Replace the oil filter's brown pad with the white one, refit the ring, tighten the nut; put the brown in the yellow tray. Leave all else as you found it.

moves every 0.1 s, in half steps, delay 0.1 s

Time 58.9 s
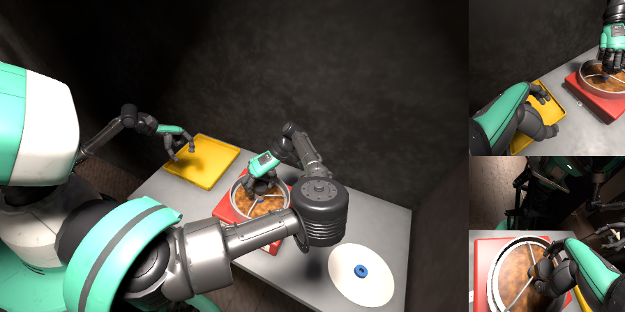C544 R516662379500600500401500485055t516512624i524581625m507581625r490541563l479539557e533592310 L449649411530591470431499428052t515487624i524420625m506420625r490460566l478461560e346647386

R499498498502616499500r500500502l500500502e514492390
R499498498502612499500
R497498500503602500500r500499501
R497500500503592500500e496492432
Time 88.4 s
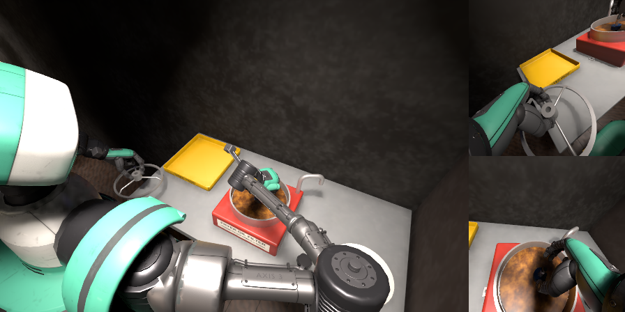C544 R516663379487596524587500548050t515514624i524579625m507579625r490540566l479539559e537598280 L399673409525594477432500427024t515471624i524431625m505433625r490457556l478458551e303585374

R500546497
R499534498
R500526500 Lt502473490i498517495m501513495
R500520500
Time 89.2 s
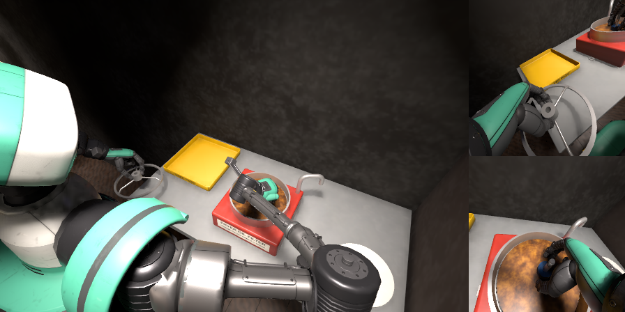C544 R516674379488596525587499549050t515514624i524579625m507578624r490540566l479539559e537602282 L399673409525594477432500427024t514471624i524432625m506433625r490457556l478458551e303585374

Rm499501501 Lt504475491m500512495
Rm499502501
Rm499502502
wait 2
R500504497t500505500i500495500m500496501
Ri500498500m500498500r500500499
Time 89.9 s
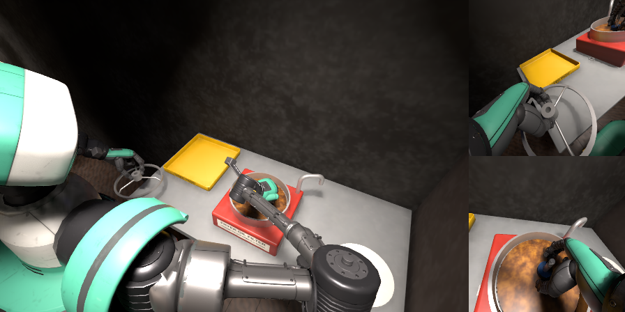C544 R516674379488596525587499549050t515514624i524579625m506579625r490540566l479539559e537602282 L399673409525594477432500427024t514471624i524432625m506433625r490457556l478458551e303585374

R500504497t501510499i500496500m500495499r500500497l500501498
Rt501514498i500494499m499492498l500500497 Lt505475491
R499502498t501513498i499493499m499492499r500500497
Rt500511498i499493499m499492499r500500497l501500498
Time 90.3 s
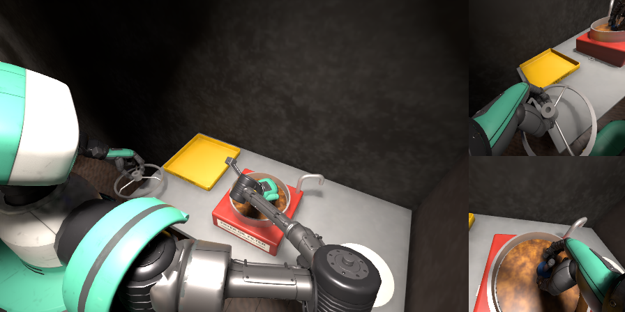C544 R516674379487596525587499549037t516523624i524574625m507575624r490540564l479539557e537602282 L399673409525594477432500427024t514471624i524432625m506433625r490457556l478458551e303585374

Rt501511498m500492499r500500497l501501498
R502498499t501510498i500495500m500493499r500500497l501501498
R500476497t501511497r500500497l500500498 Lt504474490m500512495
R500448497t501512497i500495499l500500498e500478490
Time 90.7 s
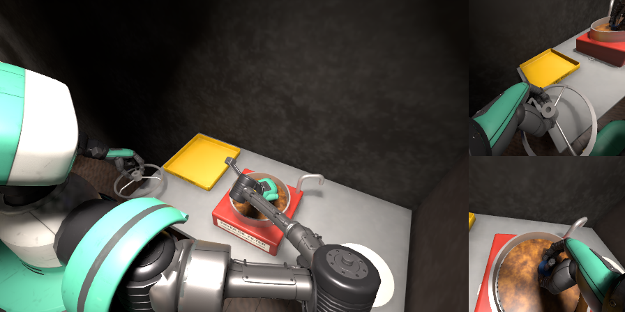C544 R516674379487596524587499549030t515526624i523569625m507571624r490540561l479540555e537602282 L399673409525594477432500427024t515471624i524432625m506433625r490457556l478458551e303585374

R502430499t500513497i500495499m500493499r500501497l500500498
R500426500l500501498
R491430509
R481440525
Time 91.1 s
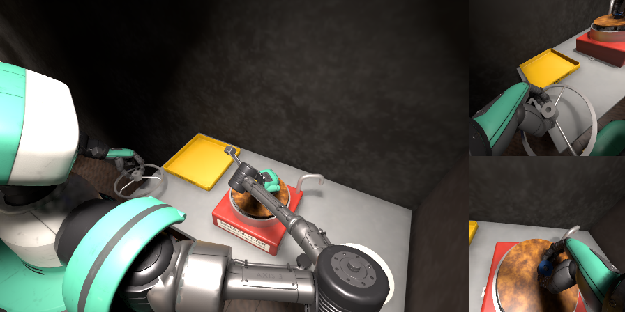C544 R516661379487596524588500548028t516527624i524569625m506571625r490541558l479540552e537598280 L399673409525594477432500427024t516471624i524432625m506433625r490457556l478458551e303585374

R457464554498500501500i499495499r499501499l500501499
R437486578e500490612
R425496589
R425496592 L500498500499502498500
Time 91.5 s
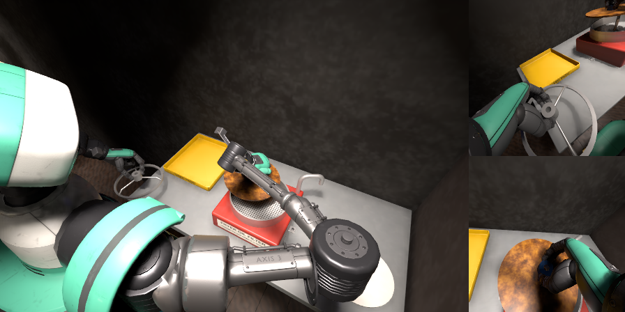C544 R507653390486596524588501548028t516527624i524569625m506571626r490542556l478541551e537595294 L399673409525594477432500427024t516471624i524432625m506433625r490457556l478458551e303585374

R425500589
R425504589503496500500e458502610 L499496498500500500500
R428512589503480500500
R428518589502466499500
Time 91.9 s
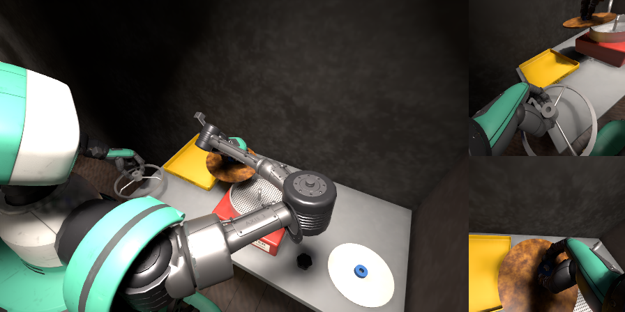C544 R488654412486596523586501551028t516527624i524569625m506571626r490542556l478542551e527596324 L399673409525594477431500427024t516471624i524432625m506433625r490457556l478458551e303585374

R430524588500460500500 L502498499
R431528590500458500500e453514562
R433532589503458500500e449514560
R435536585503458500500e446520555
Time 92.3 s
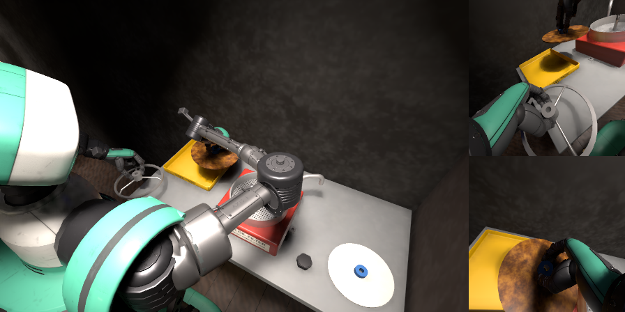C544 R472660431480596517567501574028t516527624i524569625m506571626r490542556l478542551e515600339 L400673409525594477431500427024t516471624i524432625m506433625r490457556l478458551e303585374

R443544572503466500500e446528548
R455554558503476500500e447532539
R470568541503488500500t500511497m500492497r500501499e452538529
R480574527e458540520
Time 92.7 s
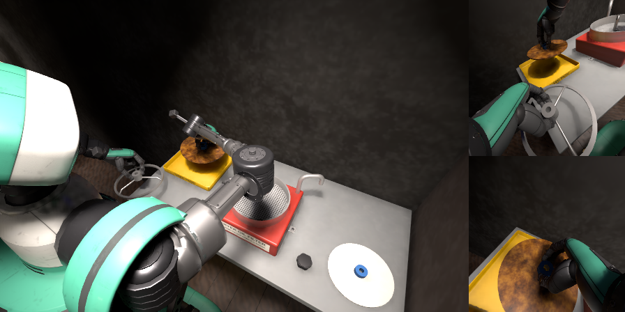C544 R459671445476596512549501587028t516527624i524569625m506571626r490542556l478542551e503606347 L399673409525594477431500427024t516471624i524432625m506433625r490457556l478458551e303585374

R489568515
R494554509 Lt503473490m500513495
R499530506
hold
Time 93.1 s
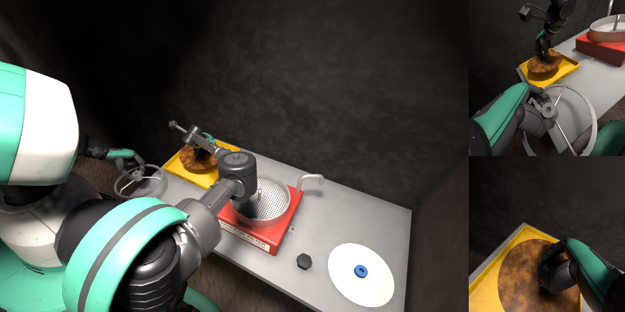C544 R456683448476596513549501587028t516526624i523568625m507570625r490543556l478542551e497612349 L399673409525594477431500427024t516471624i524432625m506433625r490457556l478458551e303585374

hold
hold
hold
hold
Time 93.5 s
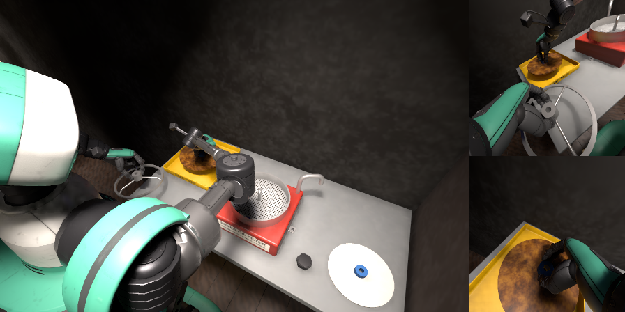C544 R456684449476596513549501587028t516526624i523568625m507570625r490543556l478542551e497613349 L399673409525594477431500427024t516471624i524432625m506433625r490457556l478458551e303585374

R504518502
R508536504
R504542502
R500536500
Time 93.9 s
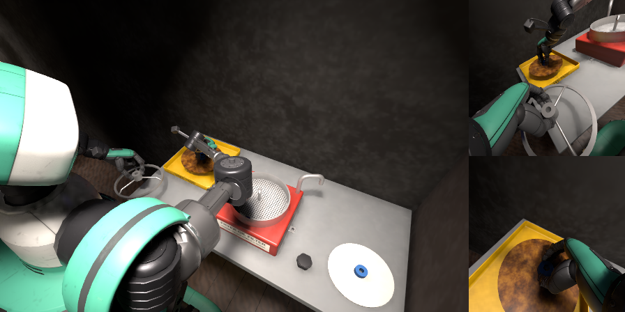C544 R457690449476596513549501587028t516526624i523568625m507570625r490543556l478542551e495615349 L399673409525594477431500427024t516471624i524432625m506433625r490457556l478458551e303585374

R500528500
R500520500t500509498i500497499m500494498
R499510498t500503500i500499500m500498500
R500502497t500501500i500501500m500501501
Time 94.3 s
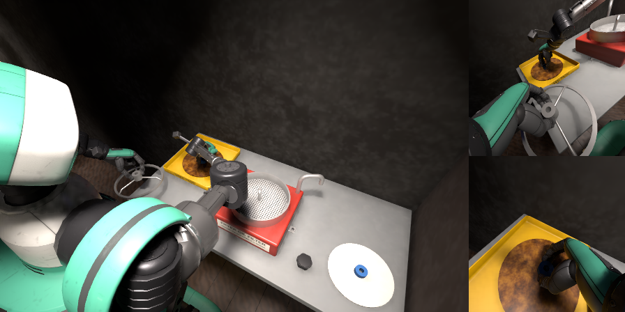C544 R457695449476596514549500587029t515525624i524568625m507570624r490543556l478542551e492619349 L399673409525594477431500427024t516471624i524432625m506433625r490457556l478458551e303585374

R500500497t500499500i500502501m500502501
Ri500502500m500503500
R500500500t500498500i500503500m500503500
Rt500494500i500506500m500507501r500499501l500499501
Rt500494500i500506500m500508501r500497503
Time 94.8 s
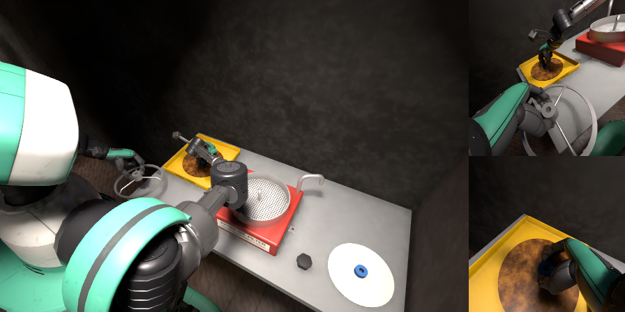C544 R457695449476596513549500587033t516524624i524570625m507572625r490543556l478542551e493619349 L399673409525594477431500427024t516471624i524432625m506433625r490457556l478458551e303585374

Rt500494500i500505500m500508501r500500505l501498505
Rm499507501r500499504l501499504
R502494499i500502500m499506500r500500507
R502472499t500496500i500503500m499508500r500499505l500500502e513478501
